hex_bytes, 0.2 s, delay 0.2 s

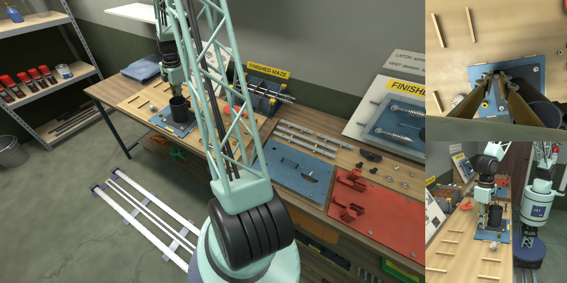R -198 622 846, 0 100 0, 64 0 -77, 19. Base. Camera 678, 0 74 67, 100 0 0

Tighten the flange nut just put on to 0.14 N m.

8008008008037FF412E4A800800800
